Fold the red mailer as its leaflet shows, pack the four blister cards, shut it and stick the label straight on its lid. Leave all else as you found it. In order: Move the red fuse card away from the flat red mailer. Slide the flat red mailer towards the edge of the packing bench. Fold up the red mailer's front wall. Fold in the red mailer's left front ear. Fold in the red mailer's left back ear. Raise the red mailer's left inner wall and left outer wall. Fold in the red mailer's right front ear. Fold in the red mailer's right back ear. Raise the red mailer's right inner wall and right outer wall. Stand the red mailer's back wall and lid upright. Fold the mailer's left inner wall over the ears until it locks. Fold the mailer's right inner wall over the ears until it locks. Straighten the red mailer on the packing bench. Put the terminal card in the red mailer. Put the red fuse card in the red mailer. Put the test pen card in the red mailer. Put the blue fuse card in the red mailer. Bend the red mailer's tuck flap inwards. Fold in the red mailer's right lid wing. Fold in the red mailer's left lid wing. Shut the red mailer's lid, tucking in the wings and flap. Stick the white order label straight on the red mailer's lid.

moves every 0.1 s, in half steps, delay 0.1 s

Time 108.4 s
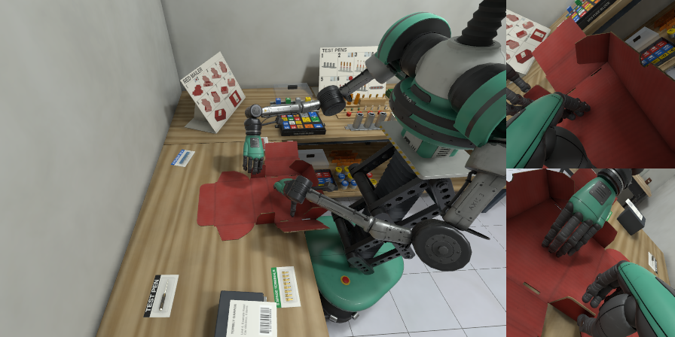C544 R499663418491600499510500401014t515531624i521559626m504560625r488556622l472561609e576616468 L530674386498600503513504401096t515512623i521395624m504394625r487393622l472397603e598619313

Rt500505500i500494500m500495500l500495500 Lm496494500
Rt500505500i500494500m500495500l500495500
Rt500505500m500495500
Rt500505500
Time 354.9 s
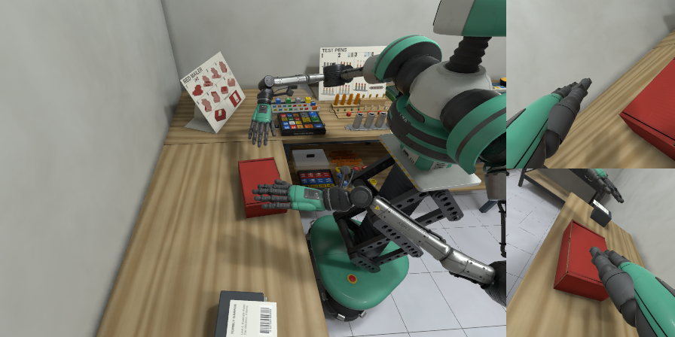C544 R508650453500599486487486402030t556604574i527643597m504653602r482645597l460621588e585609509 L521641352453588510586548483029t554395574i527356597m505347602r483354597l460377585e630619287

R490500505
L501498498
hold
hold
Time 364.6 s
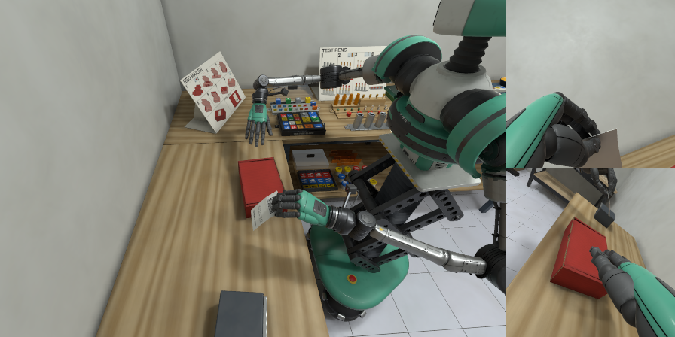C544 R506650454499599487490486401030t556604574i527643597m504653602r482645597l461620589e584609508 L515630357419547535551586505000t516459623i521448625m504448625r488447621l473449609e642636304

L497498604499494497500e446514518
L497498604501496498500e449526541
L496498606501496498500e452534558
R501500498 L492500603499496497500e456536571
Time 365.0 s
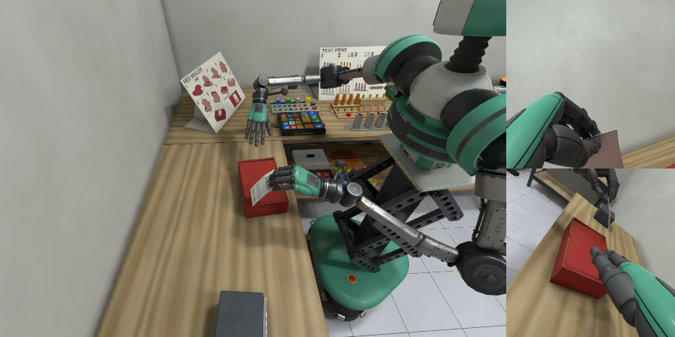C544 R506650454499599487490486401030t556604574i527643597m504653602r482645597l460621588e584609508 L514630379418548531553585508000t516459623i522448624m505448625r488447621l472450609e631642312

L488502599499496497500e460530576
L486506583e467522569
L486508564t501491498i499507498e474516557
L487508548500500500500t501493498i499506498m500504498e479510541
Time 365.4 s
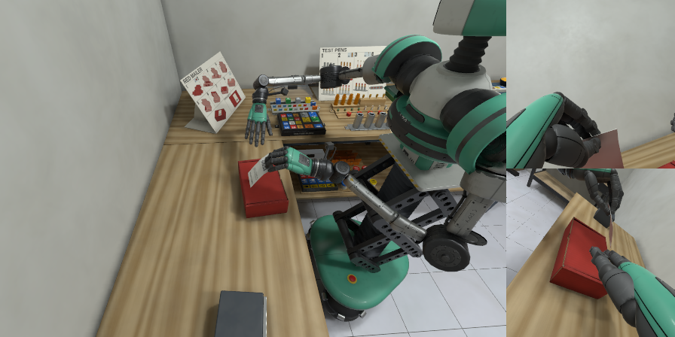C544 R506650453499599486490486401030t556604574i527643597m504653602r482645597l460621588e584609508 L511632397418549529553584509000t516459623i522448625m505448625r488447621l472450609e623647327

L489504533
L495502516
hold
hold
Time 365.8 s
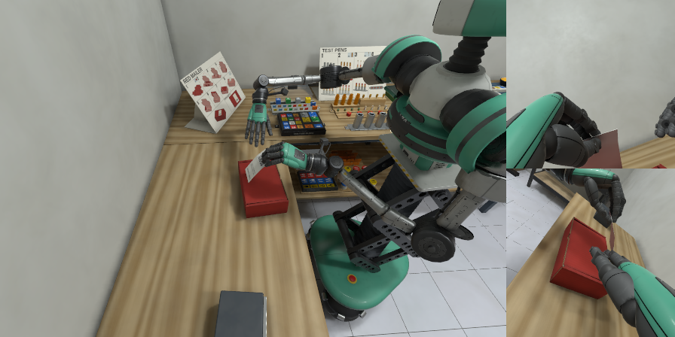C544 R506650453499599486490486401030t556604574i527643597m504653602r482645597l460621588e584609509 L509632401418549529553584509000t516459624i521448625m504448625r488447621l472450609e621648331

hold
Rl500502497
Rl500499501 L499506497500502500500
Rl500502497 L497520493500508500500
R500500496 L498532492500510500500
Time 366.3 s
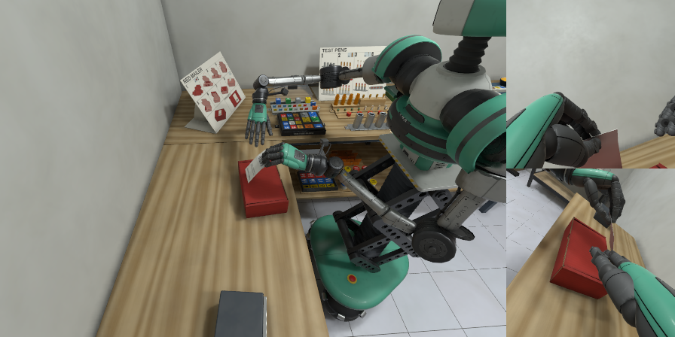C544 R506650453499599486490486401030t556604574i527643597m504653602r482645597l461619590e584609509 L509634401419549531554584508000t516459624i521448625m504448625r488447621l472450609e621647330

R497508482 L506536494
R494514468 L516534501501502498500
R494516464 L521532504
R494516464 L521534504499500497500
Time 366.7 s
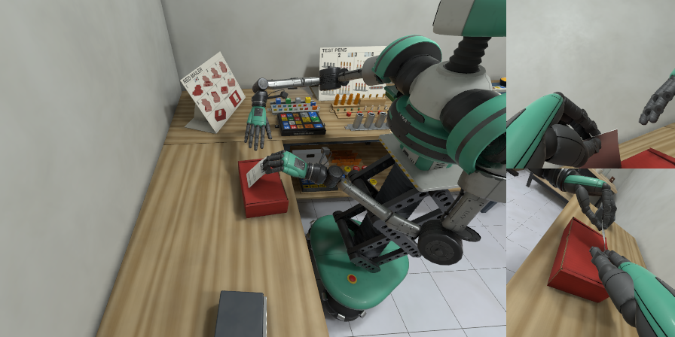C544 R505652448499599487490487401030t556604574i527643597m504653602r482645597l461621588e582611506 L511642401420549534554584506000t516459624i521448625m504448625r488447621l472450609e626648330

R494516464 L520534503499500497500
R495516466499500502500 L517532503499500497500
R497514470 L515530502e511500497
R497512475 L511524502501500498500
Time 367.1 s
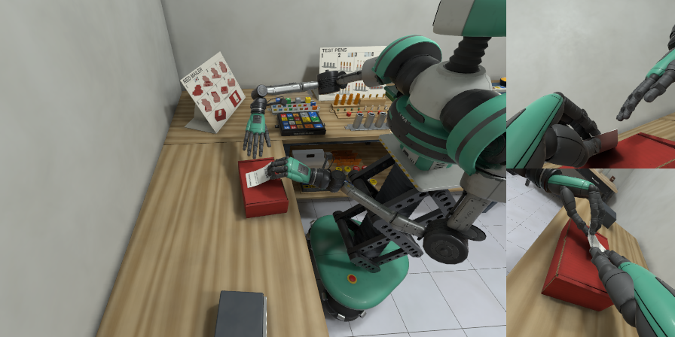C544 R504656440499599486490486401030t556604574i527643597m504653602r482645597l461621588e580613502 L515649401421551533556583506000t516459624i521448625m504448625r488447621l472450609e630649330

R497508482 L506518501
R497506489 L504512500
R499502494
hold
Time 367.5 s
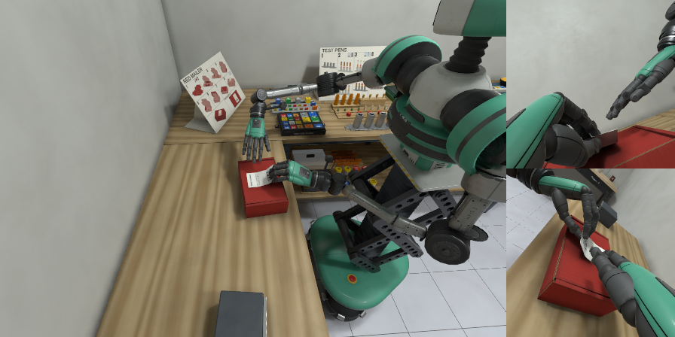C544 R503657438499599486490486401030t556604574i527643597m504653602r482645597l461621588e579614500 L516652402421551534556582507000t516459624i521448625m504448625r488447621l472450609e631649330

L500500500
hold
hold
R500510477 L499498502501498498500
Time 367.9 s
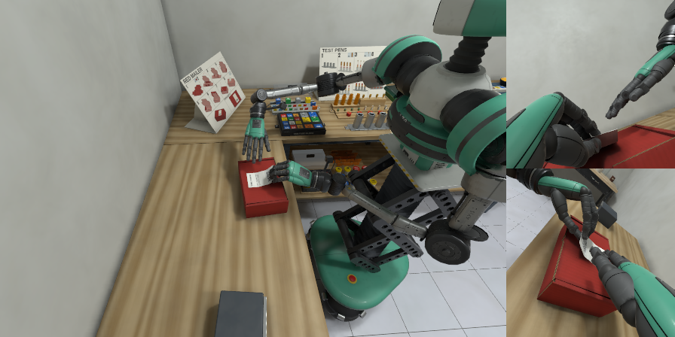C544 R503657438498599486490486401030t556604574i527643597m504653602r482645597l461621588e579614500 L516652402421551534556582507000t516459624i521448625m504448625r488447621l472450609e631649330

R499518452 L498498503501496498500
R498518450 L499500502500496500500
R499514460 L501500503500496500500
R500512469l500499501 L501500503
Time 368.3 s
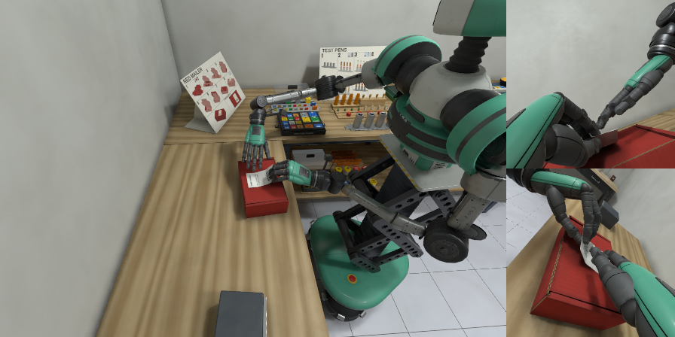C544 R503661428499599486491486401030t556604574i527643597m504653602r482645597l461621588e577617495 L516652402420552532557582509000t516459624i521448625m504448625r488447621l472450609e631649332

R499508478l499502497e494498491 L501500503500498500500
R500504488
hold
hold
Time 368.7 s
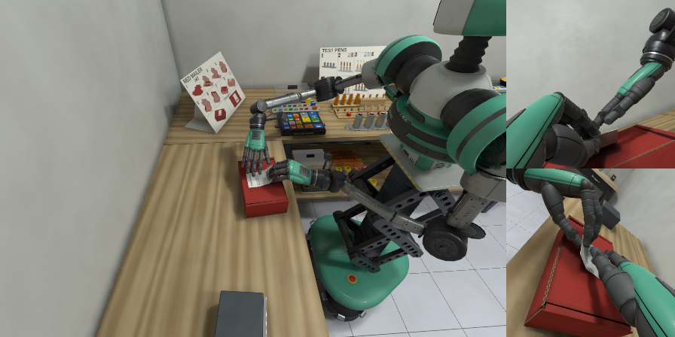C544 R503662425498599486490486401030t556604574i527643597m504653602r482645597l460621588e576616494 L516652402420552531557582509000t516459624i521448625m504448625r488447621l472450609e631649333

hold
hold
hold
R500516500l500502497
R499532502
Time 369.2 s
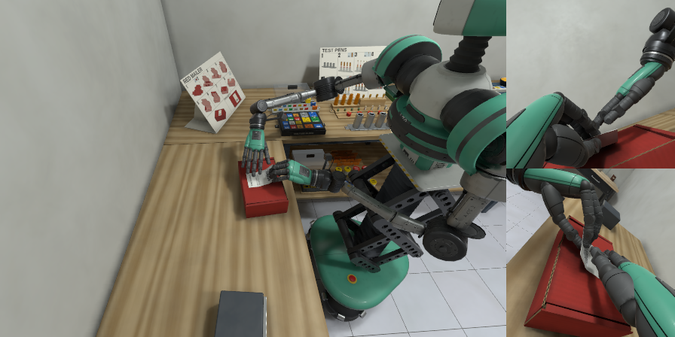C544 R503662425498599486491486401030t556604574i527643597m504653602r482645597l460621588e576617494 L516652402420552531557582509000t516459624i521448625m504448625r488447621l472450609e631649333

R500532500
R500522500
R500512500
hold
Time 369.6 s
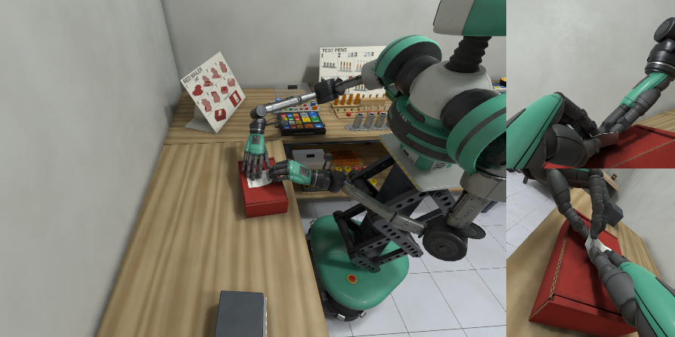C544 R503668425498599486491485402031t556604574i527644596m504655600r482645597l461621588e577618492 L516652402420552531557582509000t516460624i521448625m504448625r488447621l472450609e631649333

hold
Ri499499501m500498502
Rm500498503
R500506500
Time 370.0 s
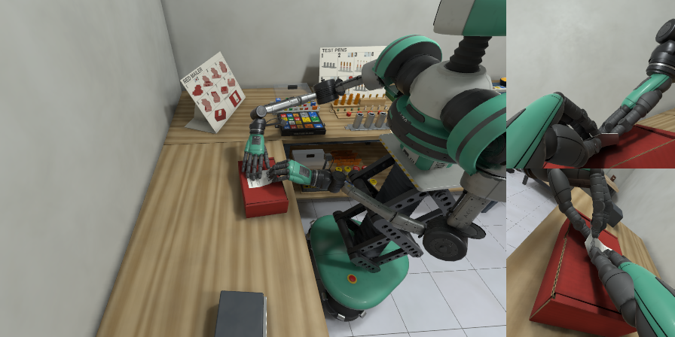C544 R503668425498599485491485402031t556604574i527644596m505655600r482645597l461621588e577619492 L516652402420552531557582509000t516460624i521448625m504448625r488447621l472450609e631649333

R500510500i500499502
Rm500497504r500499501
hold
Ri500497503r501499502
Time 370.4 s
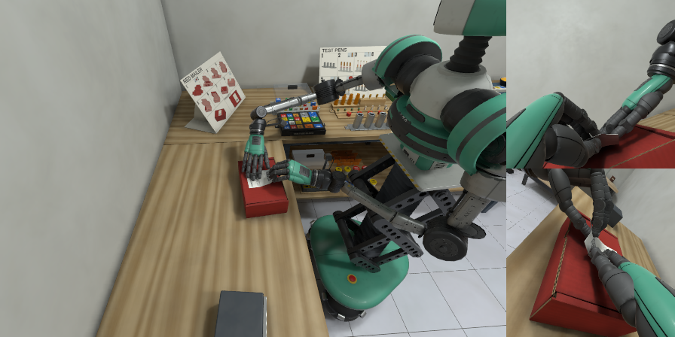C544 R503669425498599484491484402032t556604574i527645595m505655600r482645597l461621588e577619492 L516652402420552531557582509000t516460624i521448625m504448625r488447621l472450609e631649333

Rm499496505
Rm499495505 Lt501494498i499505498m500502499
R502508501r500499501 L500496500t500498499i500502499m500501499
Ri500498503 L498494499t500501500i500499500m500499500
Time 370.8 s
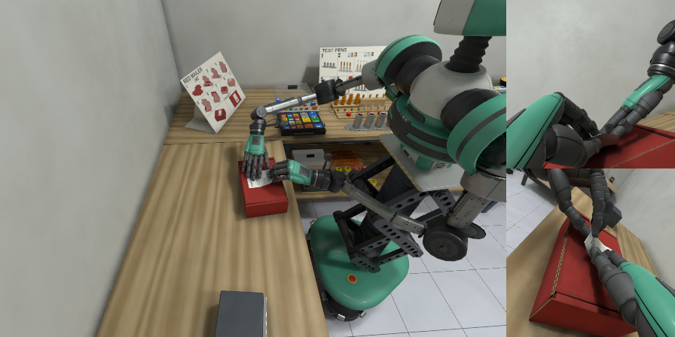C544 R502669425498599484491483402031t556604574i527644596m505655601r483645598l461621588e577619492 L516652402420552531557582509000t516460624i521448625m504448625r488447621l472450609e631649333

R502508501 Lt500501500i500498500r500498500l500498500
Lt500502500i500498500m500497500r500497500l500497500
Ri500498502m499495505 Lt500502500i500497500m500497500r500496500l500496500
Ri500499501m499495506 Lt500505500i500493500m500492500r500494500l499494500
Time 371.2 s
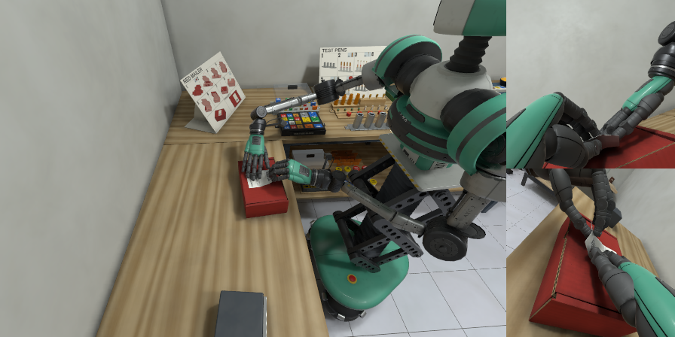C544 R503669425498599484491483402031t556604574i527644596m505654600r482645598l461621588e577619492 L516651402420552531557582509001t515463624i521446625m504447625r488445621l472448609e631649333

Lt500508500i500492501m500492501r500493500l500489500
Ri500498503 Lt500508500r500494501
Lt500506499i500497500l500492500
Ri501498501m499494507 Lt500504500m500499500l500496500
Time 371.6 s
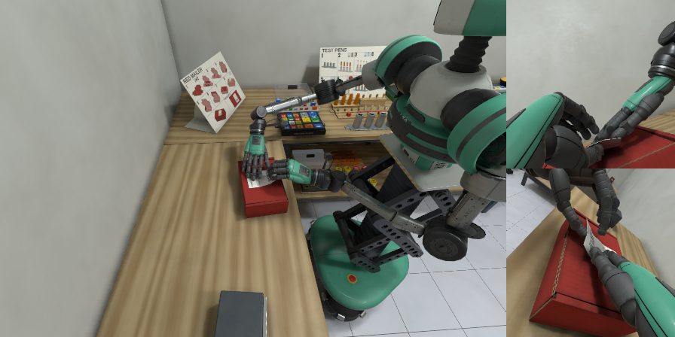C544 R503669425498599484491483402031t556604574i526644596m504655601r482645598l461621588e577619492 L516651402420552531557582509018t515471624i521438626m504438625r488438621l472438609e631649333

Ri501498502 Li500499500
Rl500499501 Lt500500499
Rm499495506l499502497 L503498499t500498500
Ri500499500m499494506r500500499 Lt500497500
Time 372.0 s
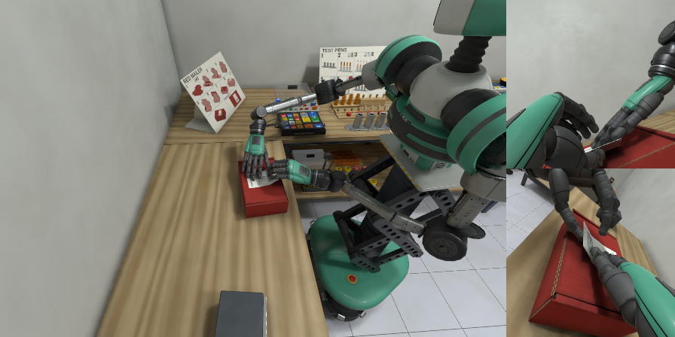C544 R503669425498599483491483402030t556604574i527643598m504654602r482644598l461620589e577619492 L516651402420552531556582509022t515474624i521437626m504438625r488437622l472435609e631649333

Ri500499500 L518496502t500497500
Ri500499499 L537494502t501497500
Ri500499499r500501500 L541490490t501497500
Ri500500498m496495506l500502497 L532486475500500500500t502497500
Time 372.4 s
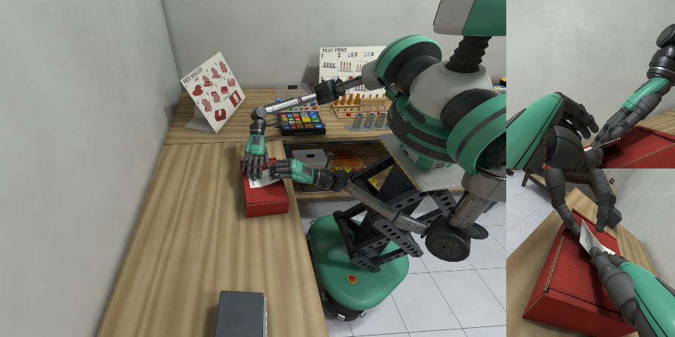C544 R503669425498599483491483402029t556604574i527642599m507654601r482644597l460621588e577619492 L520651402420552531556582509019t513472624i521437626m504438625r488437622l472435609e635649331

Ri499501496m495494506 L521486459
Ri499502495 L512486454
R499496502i500502495m495494506 L503488450
R502478504i500501498m495493507 L494488442
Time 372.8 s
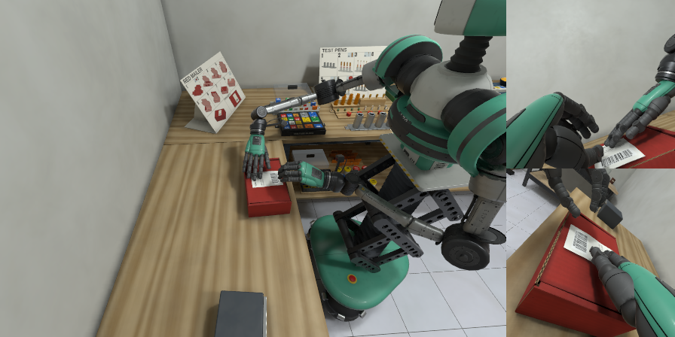C544 R503669425498599484491483402030t556604574i527643596m506654601r482645597l461620588e577619493 L525647394420552531556582509016t515469624i521437626m504438625r488437622l472435609e640646323

R514476504i500500501 L491490438e504480453
R527482505i500500502m499496504 L491490438e502478452
R538490507i500500502m502504497 L491488438
R541494506m503505495 L491488438
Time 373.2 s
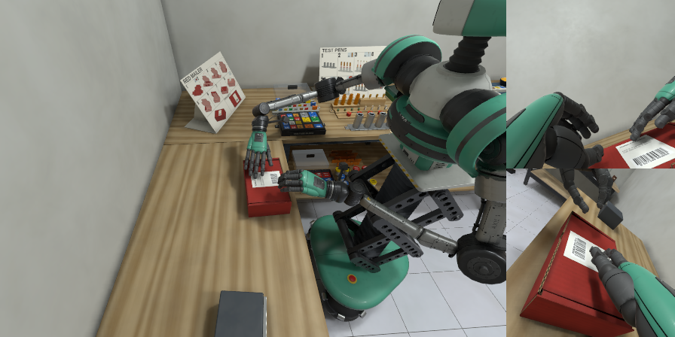C544 R507665426498599486491486401027t556604574i527644595m501647608r482645597l461620588e580618498 L523645380420552531556582509016t515469624i521437626m504438625r488437622l472435609e641642312

R541498506i500499501m503505495 L491488438
R538502507 L491488438
R527510505 L492490445
R515518502 L492492455e502480473
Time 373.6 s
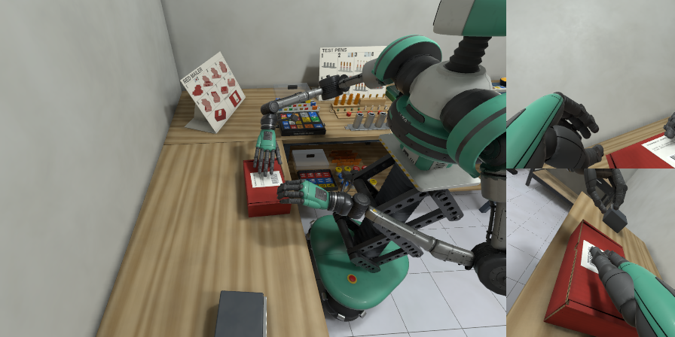C544 R515665428498599486490486401030t556604574i527643597m504653602r482645597l461620588e586618503 L521642367420552531556582509016t515469624i521437626m504438625r488437622l472435609e643637305

R506522501 L495494466
R500518500 L497496475
R500510500 L498498485
hold
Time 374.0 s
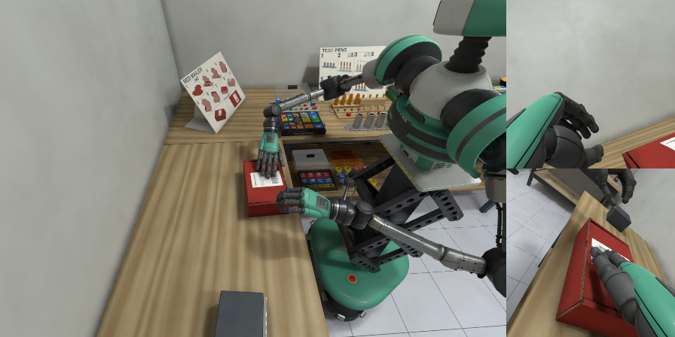C544 R517668428498599486490486401031t556604574i527643597m505654601r482645597l461621588e587619503 L521641360420552531556582509016t515469624i521437626m504438625r488437622l472435609e644634302

hold
hold
hold
R507490497501502498500
R515480498501504498500m500498502
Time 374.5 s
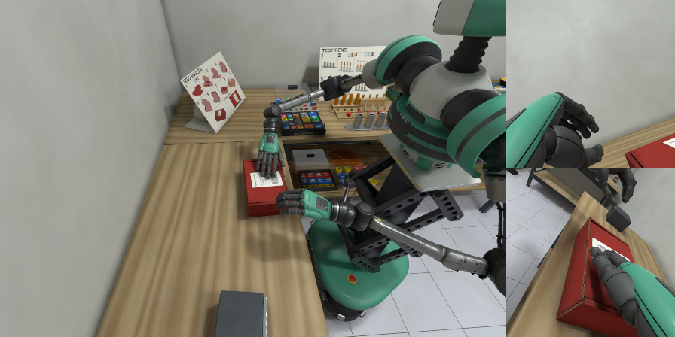C544 R517668428499599485490485402030t556604574i527643597m504654601r482645597l461621588e587619503 L520641360420552531556582509016t515469624i521437626m504438625r488437622l472435609e644634302

R525482497502506501500
R530490497500508500500
R521504497500506500500
R506514499m500501499e502498504
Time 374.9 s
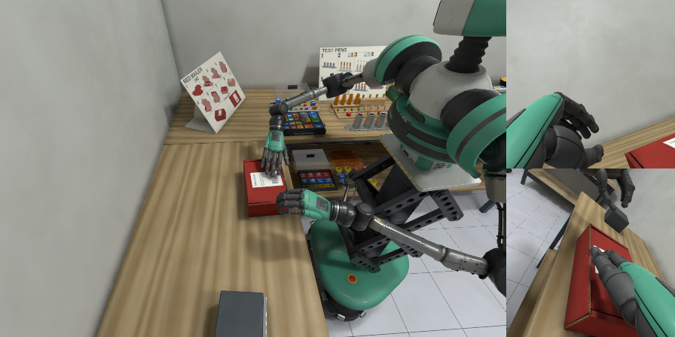C544 R523666427498599486485486402030t556604574i527643597m504653602r482645597l461621588e591618507 L520641360420552531556582509016t515469624i521437626m504438625r488437622l472435609e644634302

R500518500
R499516502
R500512500
R500510500m500498502
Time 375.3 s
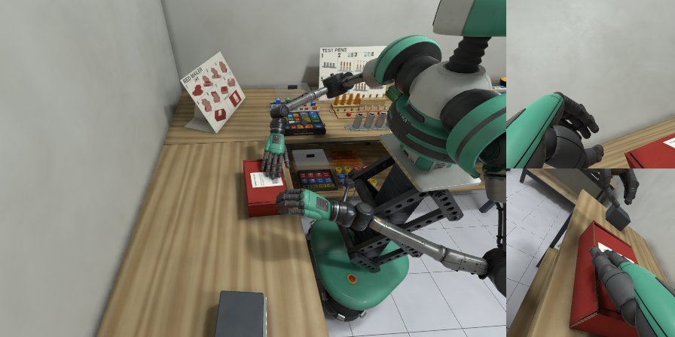C544 R522669427497599486485485402031t556604574i527643597m505655600r482646597l461621588e591618507 L520641360420552531556582509016t515469624i521437626m504438625r488437622l472435609e644634302

Rl500499501
Rm499497504
Rl499502497
Rm499496505l499504495
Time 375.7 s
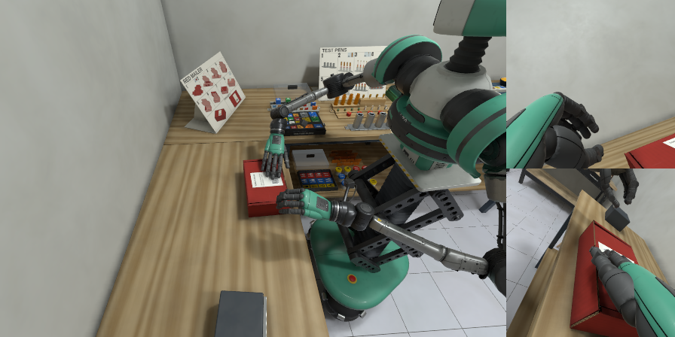C544 R522670427497599485485485402031t556604574i527643597m505656599r483646597l461619590e591619507 L520641360420552531556582509016t515469624i521437626m504438625r488437622l472435609e644634302

R502498501 L501498498t500503500i500498500m500497500r499497500l500497500
R500464507r500499501 L506490490t500508500i500492500m500491500r499492500l500492500
R498428522m499496505 L513482482t500513500i500487500m500486500r500487500l500487500
R493428552m500499501 L517476480t500517500i500483500m500483500r500485500l500484500
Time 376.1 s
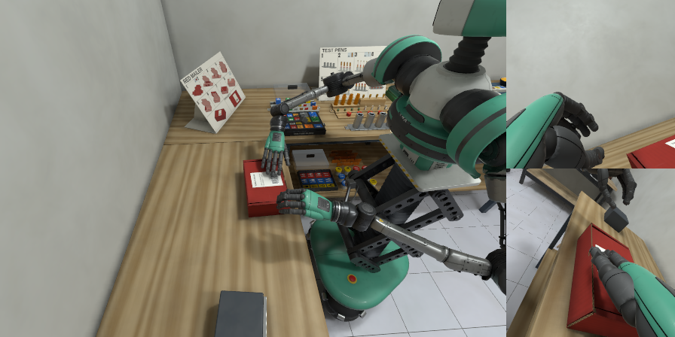C544 R522662429497599486485486402029t556604574i527643597m504652604r483645598l460621588e591615509 L522639358420552531556582509031t515476624i521430626m504430625r487429622l472427609e645632300

R491450582m500501498 L516474477t500518500i500482500m500483500r500483500l500483500
R492464596 L515476479t500518500i500482500m500483500r500483500l501486499
R491468598m501502498l500499501 L515478479t500518500i500483500m500483500r500482500l501488497
R489468597l500502497 L515478479500498500500t500518499i500486500m500482500r500485499l500487494
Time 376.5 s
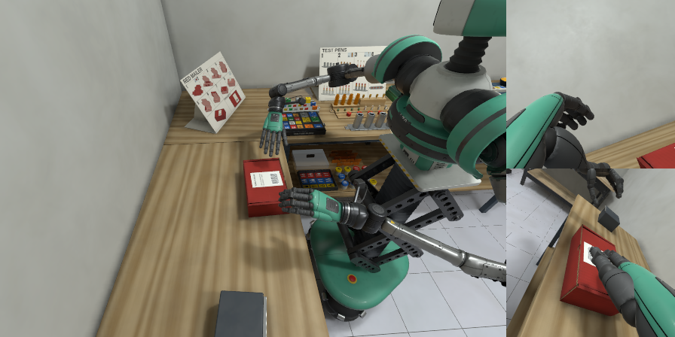C544 R520652449497599486485486402030t556604574i527643597m504653602r483645598l460620588e596608517 L526634353420552531556582509076t515498625i521407626m504408626r487408622l473407608e649627295

R490468595e517464525 L515478479t500514498i500490499m500486499r500486499l500491496e512468477
R492472585 L514480481i500493498l499492496
R493478568 L511484483m500497500r500495500
R494486551 L507488488
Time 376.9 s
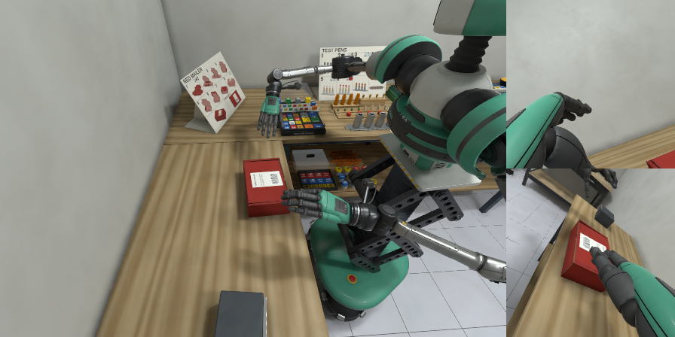C544 R518646467497599486485485402030t556604574i527643597m505654602r483645598l461621588e599602521 L529630349420552530556582509096t515512623i521399626m504394625r487394621l472397603e652621290

R496488537 L505490492
R497494520
hold
hold
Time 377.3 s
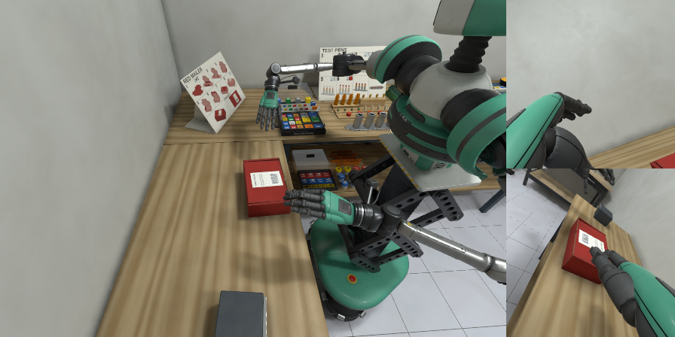C544 R518645472498599486485486402030t556604574i527643597m505654602r483645598l461621588e599601522 L529629348420552530556582509096t515512623i521399626m504394626r487393621l472396602e652619290

hold
hold
hold
R503498499
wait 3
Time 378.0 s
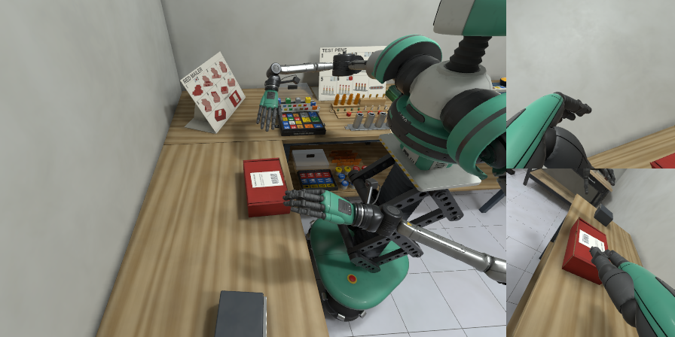C544 R518644472498599486485486402030t556604574i527643597m505654602r483645598l461621588e600601522 L529629348420552530556582509096t515512623i521399626m504394626r487393621l472396602e652619290

hold
hold
hold
Rl500499501
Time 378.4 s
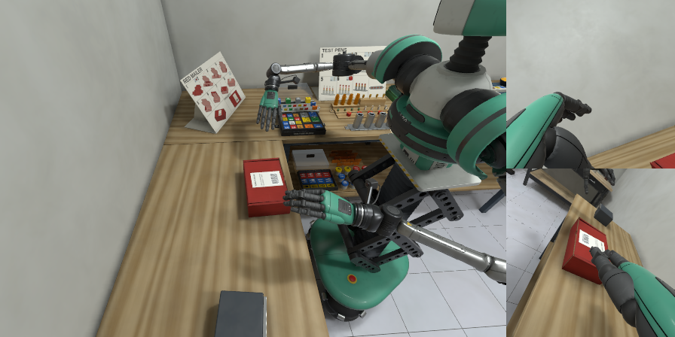C544 R518645472498599486485486402030t556604574i527643597m505654602r483645598l461621588e600601522 L529629348420552530556582509096t515512623i521399626m504394626r487393621l472396602e652619290

Rl499502497
hold
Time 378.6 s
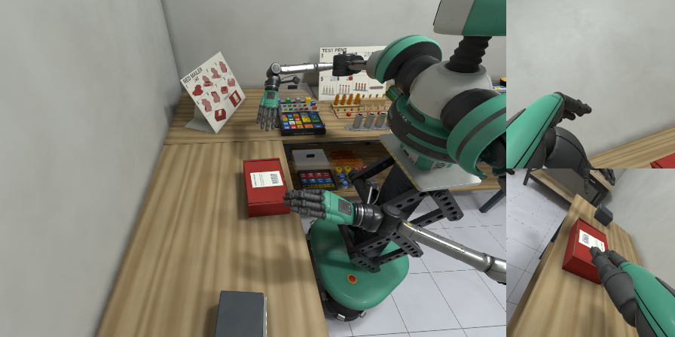C544 R518645472498599486485486402030t556604574i527643597m505654602r483645598l461620589e600601522 L529629348420552530556582509096t515512623i521399626m504394626r487393621l472396602e652619290

hold
hold
hold
hold
hold
hold
hold
hold
hold
hold
Rl500502497
hold
hold
hold
hold
hold
hold
hold
hold
hold
hold
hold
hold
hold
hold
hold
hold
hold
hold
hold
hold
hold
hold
Rl500499501
Rl499502497
hold
hold
hold
hold
Rl500502497
done
